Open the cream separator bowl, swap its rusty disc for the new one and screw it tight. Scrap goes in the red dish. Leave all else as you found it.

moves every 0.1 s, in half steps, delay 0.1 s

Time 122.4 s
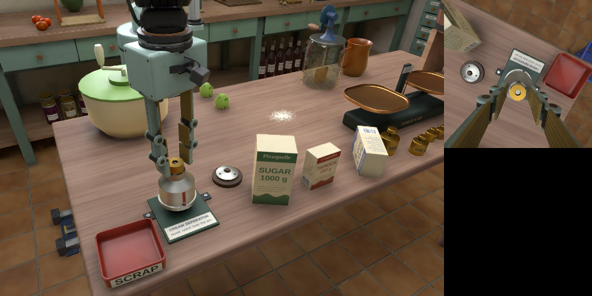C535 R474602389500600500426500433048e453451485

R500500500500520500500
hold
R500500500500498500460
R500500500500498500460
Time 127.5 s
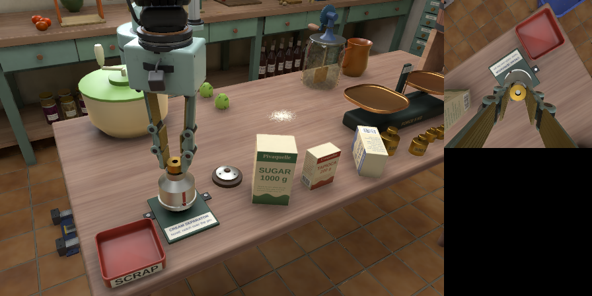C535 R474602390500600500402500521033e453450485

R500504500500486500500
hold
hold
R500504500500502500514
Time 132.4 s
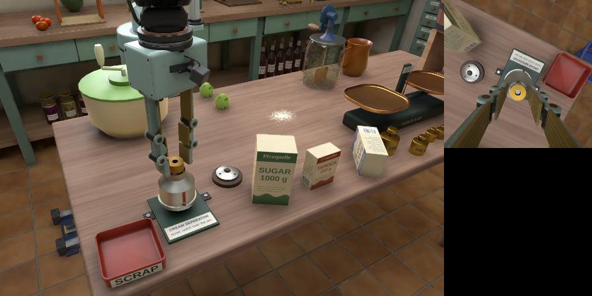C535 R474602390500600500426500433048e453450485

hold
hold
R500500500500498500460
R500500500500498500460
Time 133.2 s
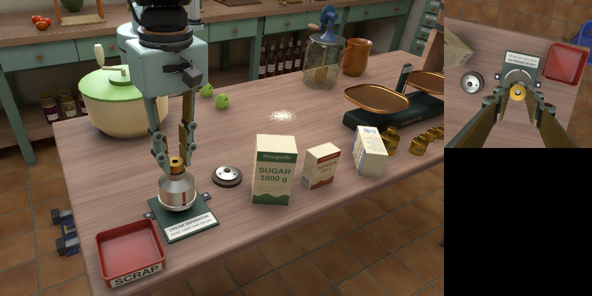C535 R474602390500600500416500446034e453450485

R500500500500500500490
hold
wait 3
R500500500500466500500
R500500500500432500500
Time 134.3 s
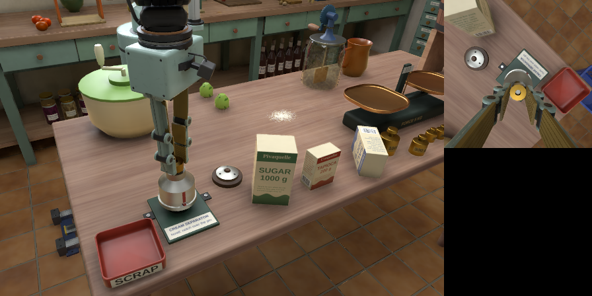C535 R474602390500600500463500407033e453450485

R500500500500416500500
R500500500500418500500
R500500500500418500500
R500500500500418500500
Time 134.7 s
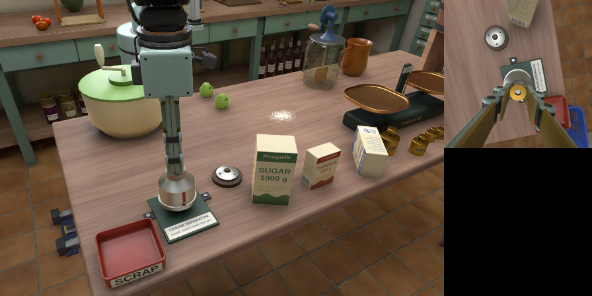C535 R474602389500600500523500403033e452450485

R500500500500416500500
R500500500500416500500
R500500502500418502500
R500500502500418500500
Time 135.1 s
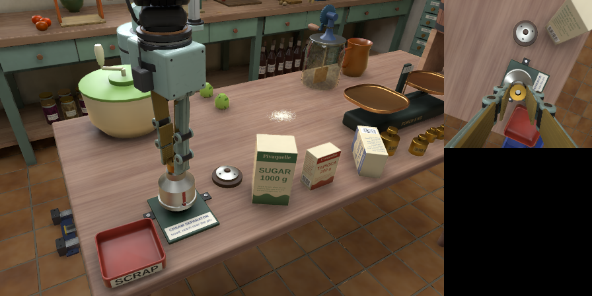C535 R474602389500600500575500434033e452450485

R500502502500418500500
R500502502500416500500
R500502502500416500500
R500502502500418500500
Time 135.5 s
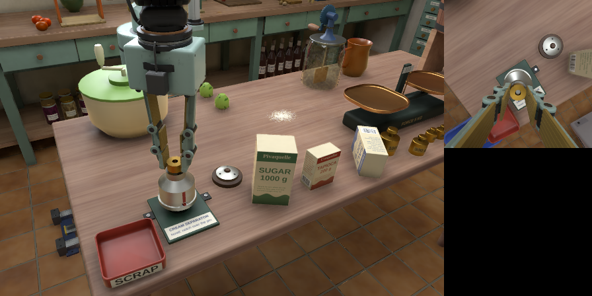C535 R474601389500600500599500488033e452450485

R500502502500418500500
R500502502500418500500
R500502502500416500500
R500502502500416500500
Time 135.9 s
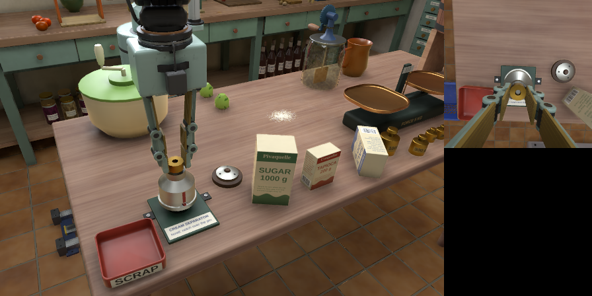C535 R474601389500600500588500547033e452450485

R500502502500418500500
R498502502500418502500
R498502502500418500500
R498502500500418500500
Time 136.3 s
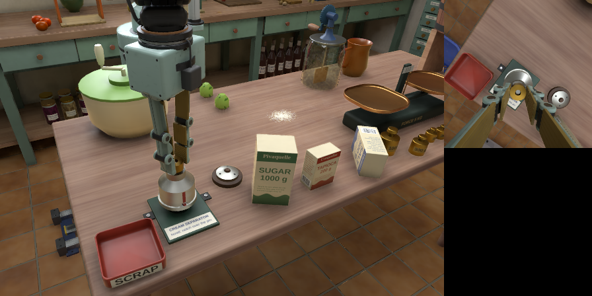C535 R475601389500600500545500589033e453450485

R498502500500416502500
R500502500500416502500
R500502500500418500500
R498502500500418500500
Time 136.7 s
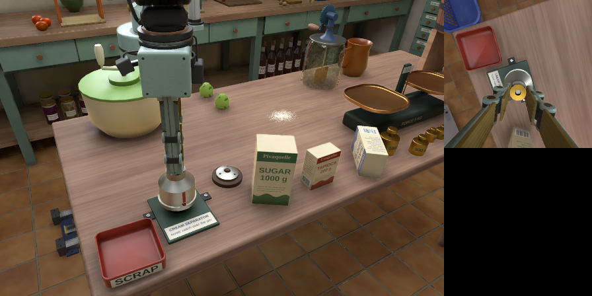C535 R475601390500600500486500599033e453450485

R498502500500418500500
R498502500500418500500
R500502500500418500500
R500502500500416500500
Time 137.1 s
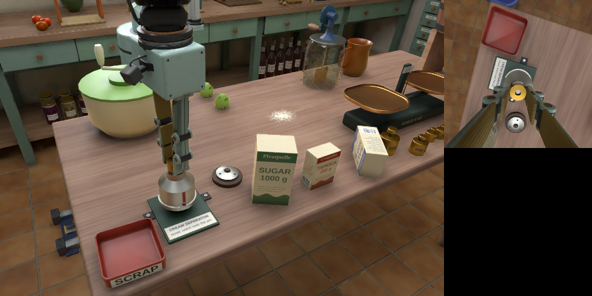C535 R474601390500600500438500579033e453450485

R498502500500416500500
R498502500500418500500
R498502500500418500500
R500502500500426500500
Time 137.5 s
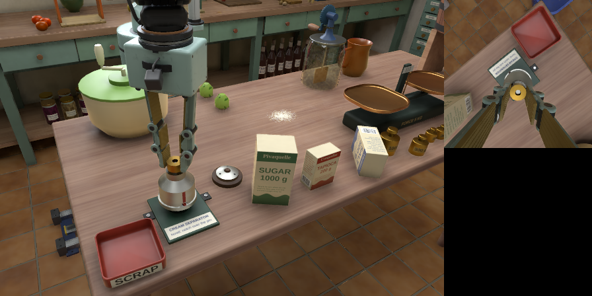C535 R474601390500600500402500522033e453450485

R500502500500458500500
R500504500500486500500
hold
hold
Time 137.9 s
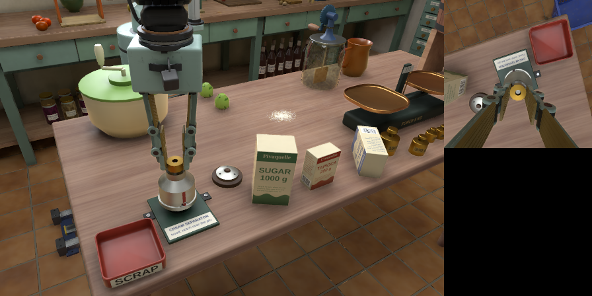C535 R474601390500600500400500495033e453450485

R500496500
R500488500
hold
R500486500
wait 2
R500492500500500500514
R500498500
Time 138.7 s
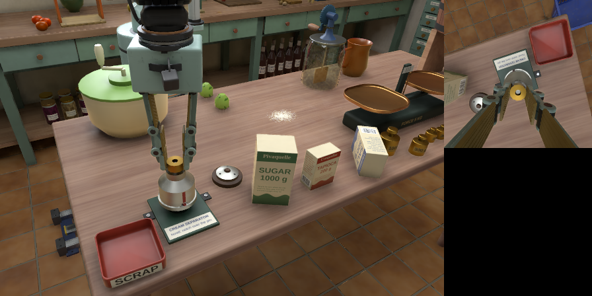C535 R474601390500600500400500495033e453450485

R500500500
R500502500500506500500
R500504500500534500500
R500502502500564500500
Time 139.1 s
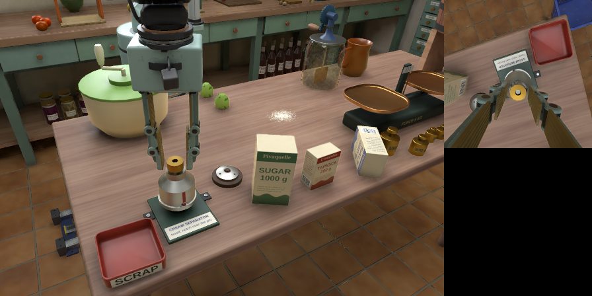C535 R474601389500600500400500496048e453450485

R500502500500580500500
R500500500500584500500
R498500500500584500500
R500500500500582500500
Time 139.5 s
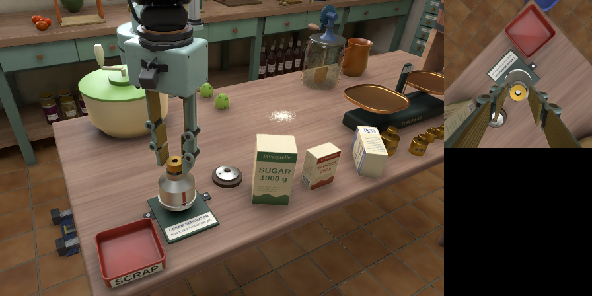C535 R474601389500600500412500547048e453450485

R500502500500582500500
R500502500500584500500
R500500500500584500500
R500498500500582500500
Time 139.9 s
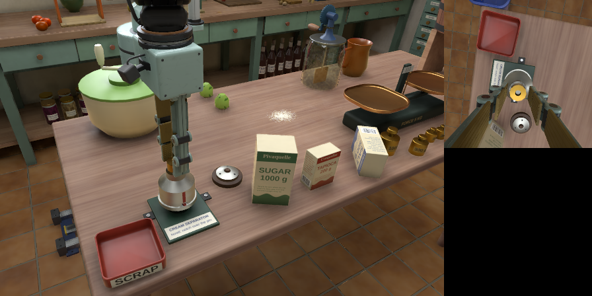C535 R474601389500600500455500589048e453450485

R500500502500582500500
R500500502500582500500
R500500500500582500500
R500500500500582500500
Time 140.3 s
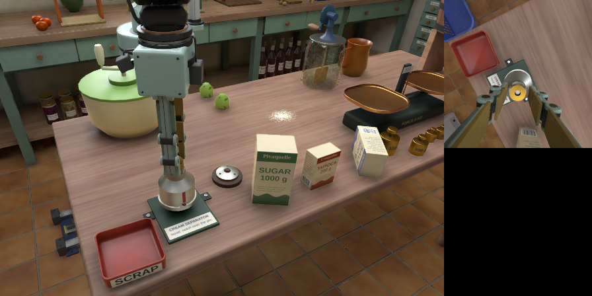C535 R474601390500600500514500599048e452450485

R500500500500582500500
R500500500500584500500
R500500500500584500500
R500500500500582500500
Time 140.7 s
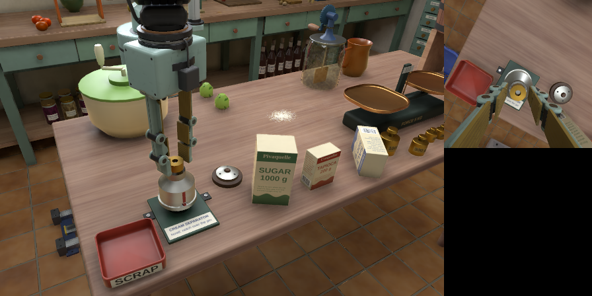C535 R474601390500600500568500573048e453450485

R500500500500582500500
R500500500500582500500
R500500500500582500500
R500500500500582500500
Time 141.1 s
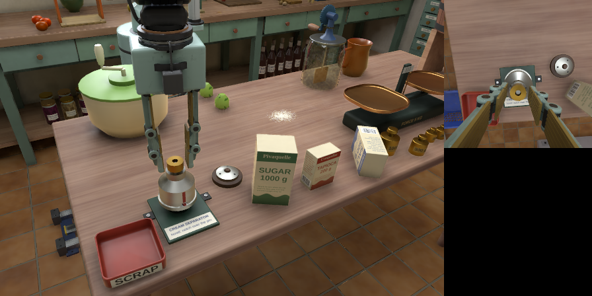C535 R474601390500600500598500521048e453450485

R500500500500584500500
R500500500500584500500
R500500500500582500500
R500500500500582500500
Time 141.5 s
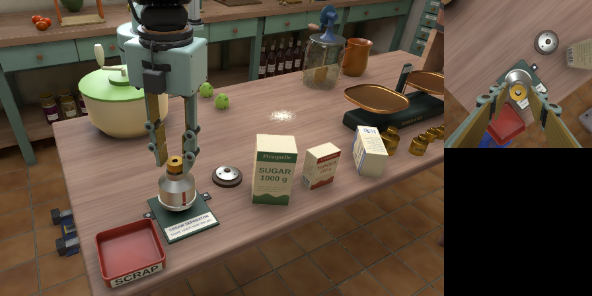C535 R474601390500600500592500461048e453450485

R500500500500582500500
R500500500500582500500
R500500500500582498500
R500500500500584500500
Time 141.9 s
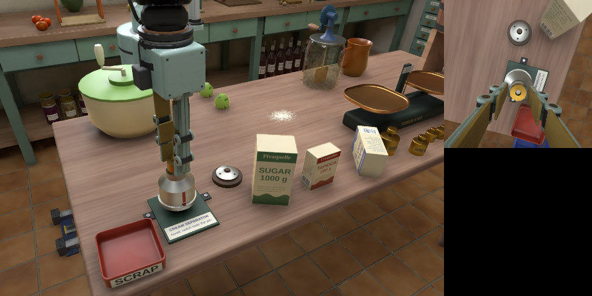C535 R474601390500600500554500416048e453450485

R500500500500584500500
R502500500500582500500
R500500500500582500500
R500500500500582500500
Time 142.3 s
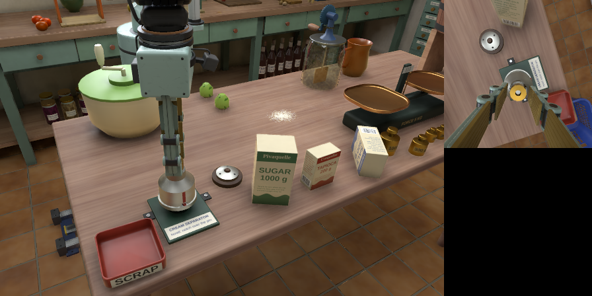C535 R474601390500600500495500400048e453450485

R500500500500582500500
R500500500500582500500
R500500500500582500500
R500500500500574500500
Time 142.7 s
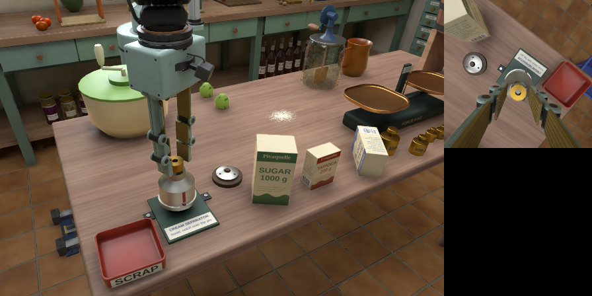C535 R474601390500600500439500421048e453450485

R500500500500542500500
R500500500500514500500
hold
R500500500500498500460
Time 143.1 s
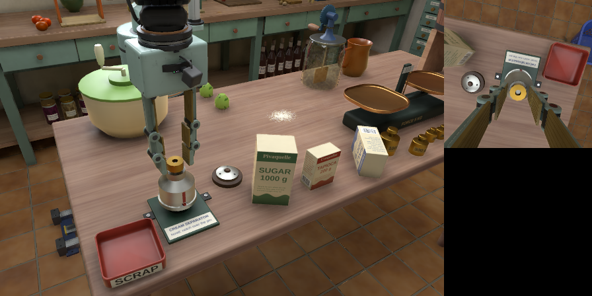C535 R474601390500600500416500446048e452450485

R500500500500498500460
R500500500500500500460
hold
R500500500500500500464
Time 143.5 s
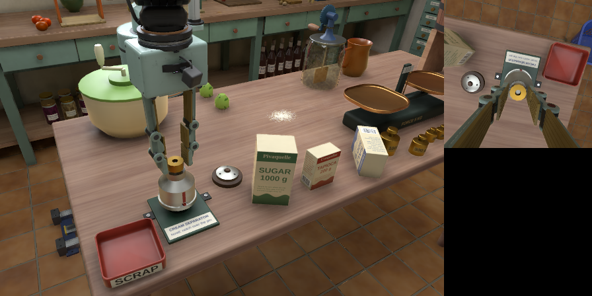C535 R474601390500600500416500446036e452450485

hold
hold
hold
R500500500500466500500
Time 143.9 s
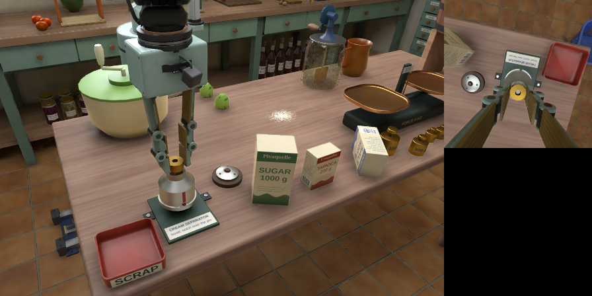C535 R474601390500600500416500446033e452450485

R500500500500432500500
R500500500500416500500
R500500500500418500500
R500500500500418500500
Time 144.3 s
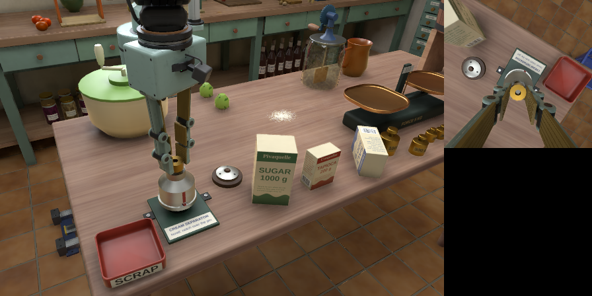C535 R474601390500600500443500418033e453450485

R500500500500418500500
R500500500500416500500
R500500500500416500500
R500500500500418500500
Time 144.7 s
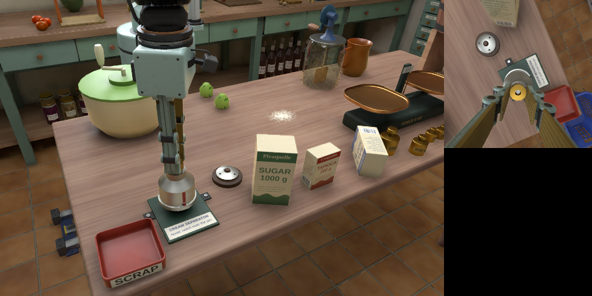C535 R474601390500600500500500400033e453450485

R500500500500418500500
R500500500500418500500
R500500502500418500500
R500500502500416500500
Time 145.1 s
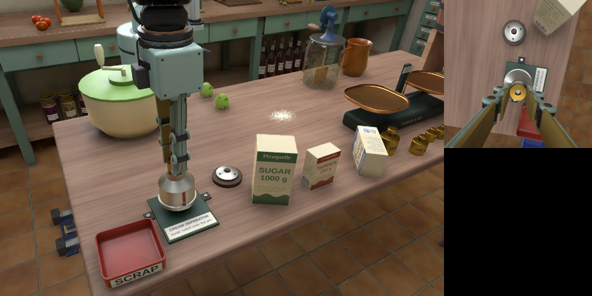C535 R474601389500600500557500418033e453450485

R500500502500416500500
R500500502500418500500
R500500502500418500500
R500500502500418500500
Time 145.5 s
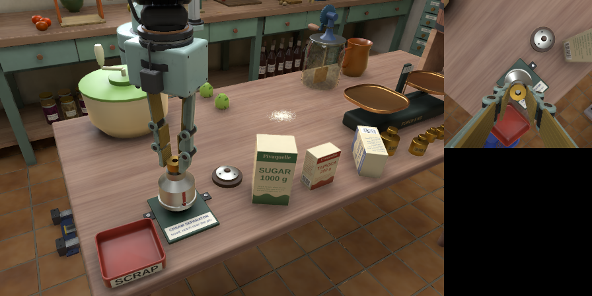C535 R474601389500600500594500466033e453450485

R500500502500416500500
R500500502500416500500
R500502502502418500500
R500502502502418500500
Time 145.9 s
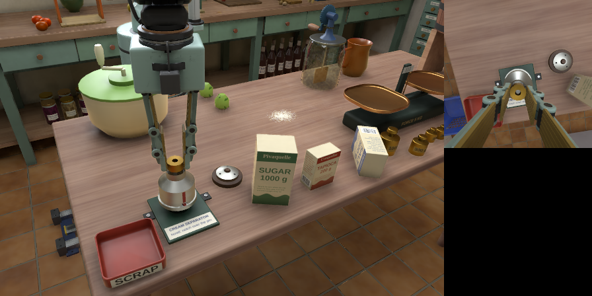C535 R474601389500600499597500526033e453450485

R498502502500418500500
R498502502500416500500
R498502502500416500500
R500502502502418500500
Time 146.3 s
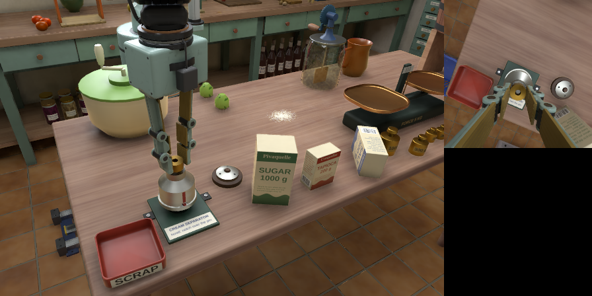C535 R475601389500600500564500577033e453450485

R498502502502418500500
R498502500500418500500
R498502500500418500500
R498502500500416502500
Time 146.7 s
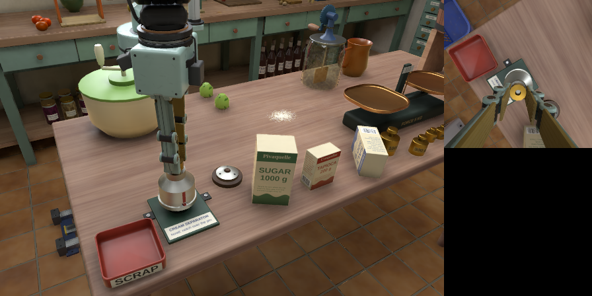C535 R475601390500600500509500600033e452450485

R498502500500416500500
R498502500500418500500
R498502500500418500500
R498502500500418502500
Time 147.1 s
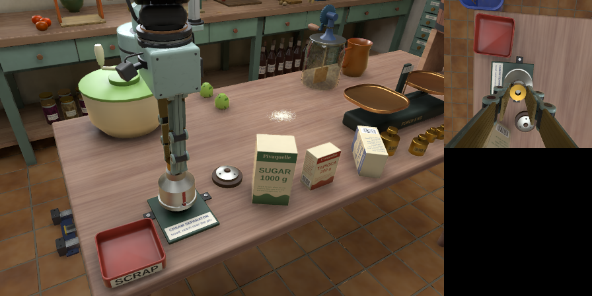C535 R475601390501600500450500587033e452450485

R498502500500416502500
R500502500500416500500
R498502500500418500500
R498502500498418500500
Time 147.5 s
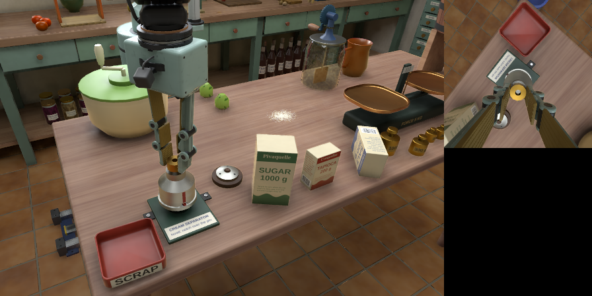C535 R474601390500600500410500543033e452450485

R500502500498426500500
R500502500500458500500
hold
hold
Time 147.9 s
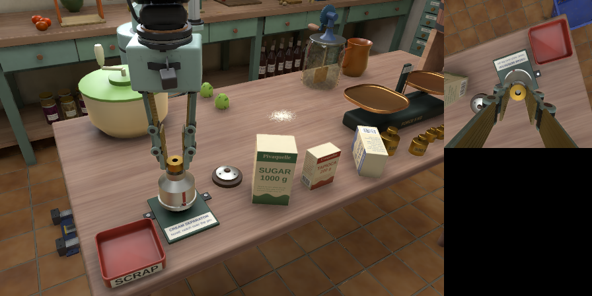C535 R474601390500600500400500495033e452450485

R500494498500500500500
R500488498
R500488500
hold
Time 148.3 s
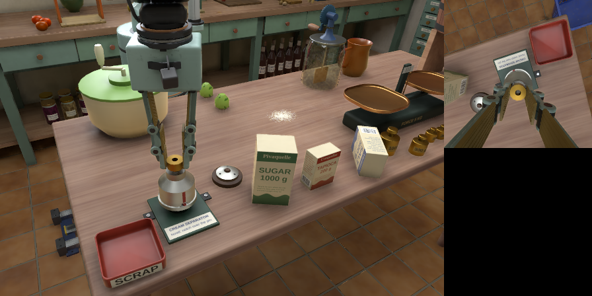C535 R474600390500600501400500495033e452450485

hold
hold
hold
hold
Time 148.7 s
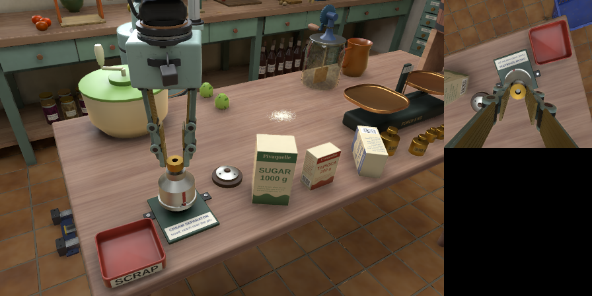C535 R474599390500600500400500495035e452449486

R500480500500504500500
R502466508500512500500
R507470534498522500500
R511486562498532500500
